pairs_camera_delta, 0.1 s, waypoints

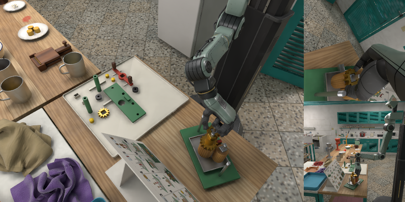R 241 110 805, -12 77 62, 88 37 -29, 29, tips 20 23 148, 19 88 150, 8 54 76, -13 52 67. Base. Camera 823, 0 -61 -79

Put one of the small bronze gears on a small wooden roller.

position x=+0 y=-9 z=-12 grip=+4 thumb thumb_x=+0 thumb_y=-4 thumb_z=+0 index index_x=+0 index_y=+4 index_z=+0 middle middle_x=+0 middle_y=+0 middle_z=+0 ring ring_x=+0 ring_y=+0 ring_z=+0 | base forward=+0 left=+0 turn_left=+0.0
